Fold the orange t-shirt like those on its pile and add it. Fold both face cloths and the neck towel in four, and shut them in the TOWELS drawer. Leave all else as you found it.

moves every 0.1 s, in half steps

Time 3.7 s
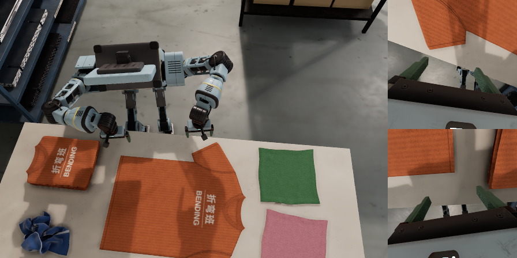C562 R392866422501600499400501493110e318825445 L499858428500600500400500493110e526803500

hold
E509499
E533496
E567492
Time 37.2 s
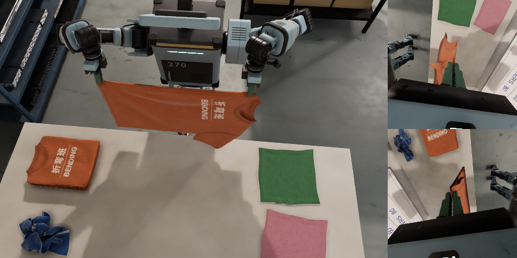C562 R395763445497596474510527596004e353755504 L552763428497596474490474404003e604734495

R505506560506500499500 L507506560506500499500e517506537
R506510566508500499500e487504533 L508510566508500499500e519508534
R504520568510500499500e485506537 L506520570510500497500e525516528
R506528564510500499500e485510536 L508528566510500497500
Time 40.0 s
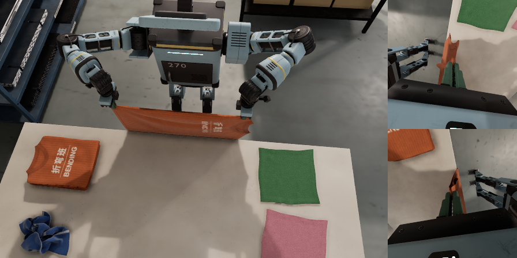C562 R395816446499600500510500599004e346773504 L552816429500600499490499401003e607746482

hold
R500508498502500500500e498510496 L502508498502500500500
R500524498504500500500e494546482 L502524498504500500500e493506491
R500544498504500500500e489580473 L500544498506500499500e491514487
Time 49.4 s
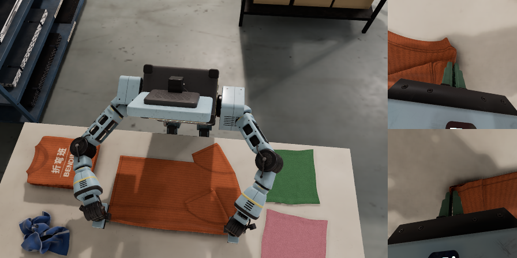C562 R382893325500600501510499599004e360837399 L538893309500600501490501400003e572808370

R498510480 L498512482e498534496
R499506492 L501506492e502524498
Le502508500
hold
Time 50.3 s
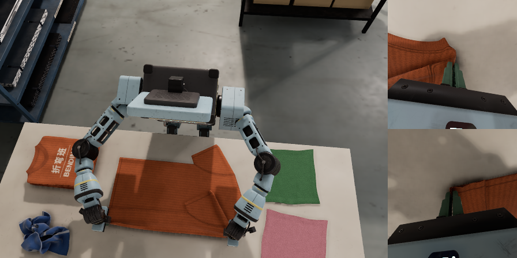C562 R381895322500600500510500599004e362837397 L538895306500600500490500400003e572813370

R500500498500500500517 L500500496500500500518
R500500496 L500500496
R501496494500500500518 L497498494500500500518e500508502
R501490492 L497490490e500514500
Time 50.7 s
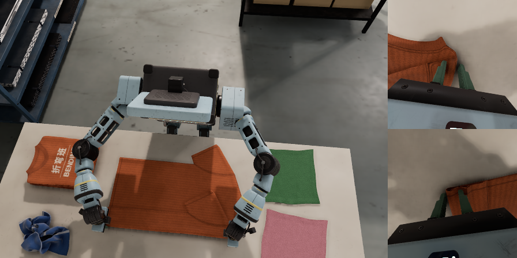C562 R381895322500600500510500599036e362837397 L538895306500600500490500400036e572814369

R501482490 L501482490e502508502
R500466498 L502466500
R499446508 L501444508
R500442518 L500440518
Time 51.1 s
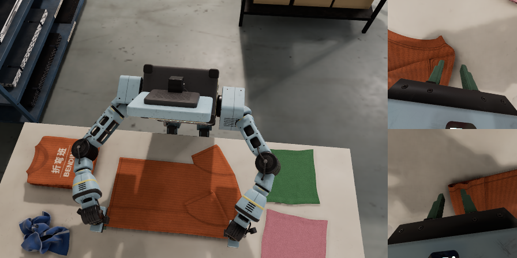C562 R381887321500600500510500599039e362833396 L538887305500600500490500400039e573812370

R502446522 L502446522
R502458524 L500458524
R504466522 L499466528
R502472524 L495472535500502500500
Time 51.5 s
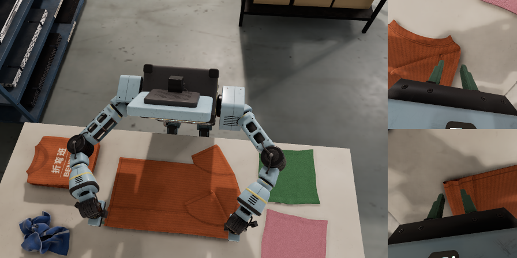C562 R382878326500600500510500599039e358830399 L538878311500600500490500400039e579806374

R503472528 L492472537
R505474530 L486474542
R505476530 L485476548
R505480532 L481478552
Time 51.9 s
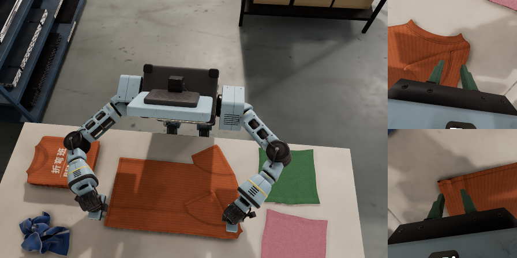C562 R383872332500600500510500599039e353828403 L535872320500600499489500401039e584801378

R505480534 L479480554e522490518
R506482536 L476482561
R506484538 L474484565
R508486539 L470484567
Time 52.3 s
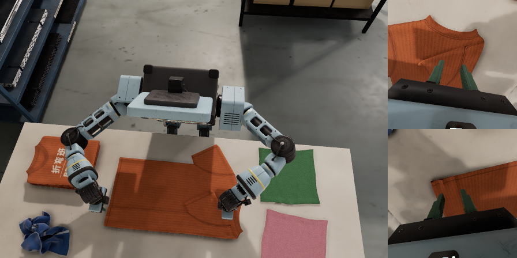C562 R384868340500600499510501599039e349828408 L530868333500600499489499401039e588798381

R506490542 L471490571
R506494538 L471494569
R508496535 L474496563e509498507
R505498528 L479498548
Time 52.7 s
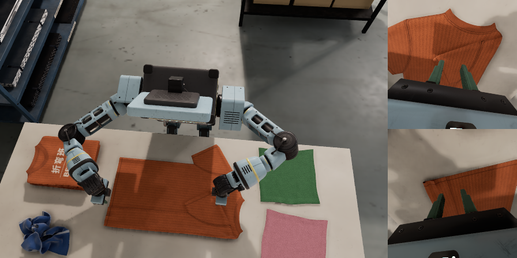C562 R386866348500600499511501599039e346827413 L524866347500600499489499401039e590795384

R504500518 L485500534
R501502510 L492500517
hold
L500500500
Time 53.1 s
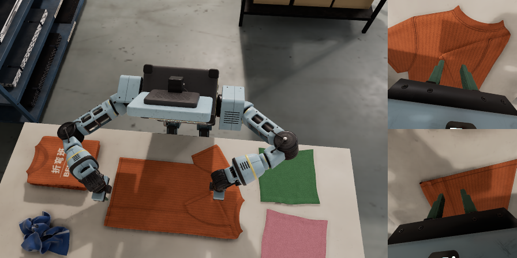C562 R386866351500600500511500599039e345827414 L522866352500600500489500401039e590795384

hold
B499500500
B493499500
B483496500
B471493500
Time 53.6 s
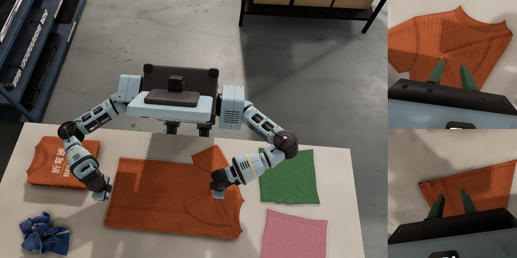C562 R386867353500600500510500599039e344827418 L522867354500600500489500401039e590795387

B459490500
B450488500
B444487500
B440486500
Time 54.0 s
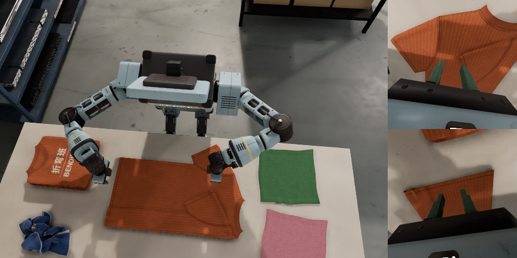C562 R383866375500600500510500599039e342827438 L519866376500600500489500401039e587795408

B437485500
B439486501
B442487501
B449488500
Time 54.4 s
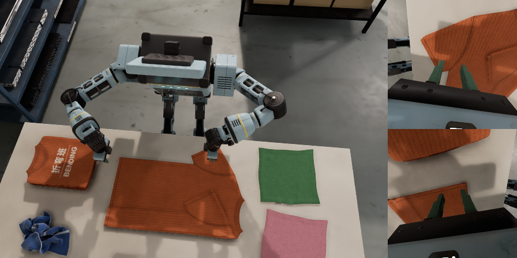C562 R380866402500600500510500599039e338827465 L516866404500600500490500401039e584795435

B457490500
B467492500
B477494500
B490497500
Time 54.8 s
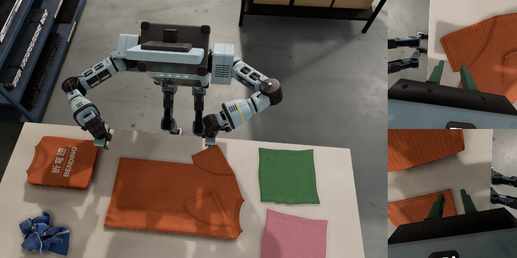C562 R378866418500600499510501599039e336827481 L514866419500600499489499401039e581795451

hold
hold
hold
hold
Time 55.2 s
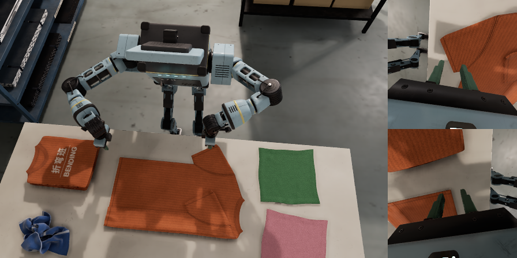C562 R378866417500600500510500599039e336827481 L514866419500600500490500401039e581795451

hold
hold
hold
R507506493 L506508501
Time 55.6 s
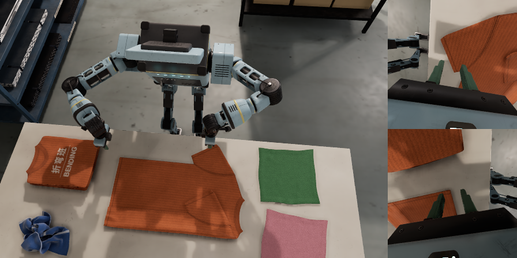C562 R378866418500600500510500599039e336827481 L514866419500600500490500401039e581795451

R515512487 L511516505
R524520478 L517528506
R529528469 L523538506
R533538467 L525546506
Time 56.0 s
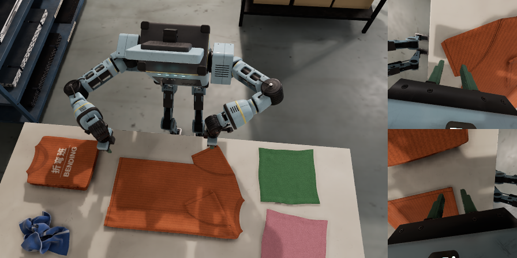C562 R382870413500600500510500599039e340829477 L517872420500600500490500401039e584798453

R535544466 L523550508
R531548471 L519552506
R526550475 L515552505e508528499
R520554480 L508552503e501530494
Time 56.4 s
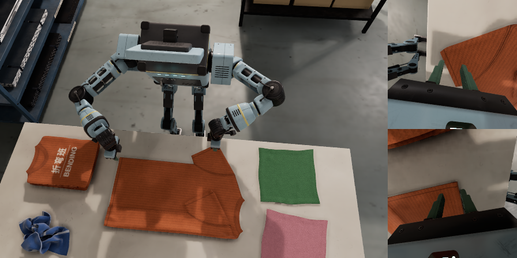C562 R389880407500600500510500599039e346834471 L521883422500600500489500401039e586803453

R515556487 L502550502
R511556491 L500546500
R508548495 L498538500500500502500
R506538497 L498530502
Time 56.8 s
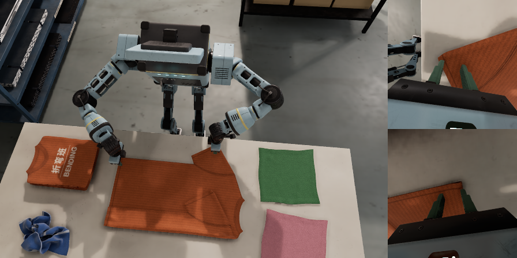C562 R391892405500600500510500599039e349839469 L521893422500600500490500401039e585807451

R502528500 L500520500
R500514500 L500510500
hold
hold
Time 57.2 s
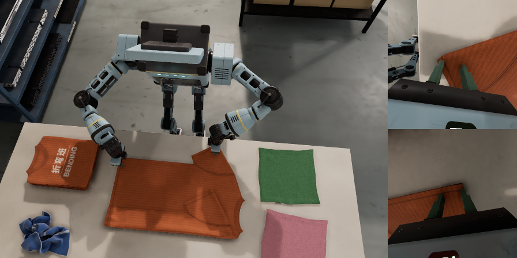C562 R392896404500600500510500599039e349840469 L521896422500600500490500401039e585808451

R500500500
hold
R500504500 L500502500
R500506500 L500504500
R500506500 L500506500
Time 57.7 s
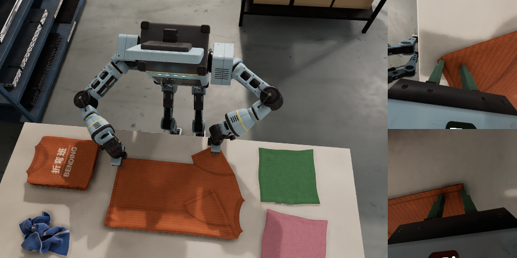C562 R392897404500600500510500599039e349841469 L521896422500600500490500401039e585808451

R500506500 L500506500
R500508500 L500506500
R500508500 L500506500
R500508500 L500506500
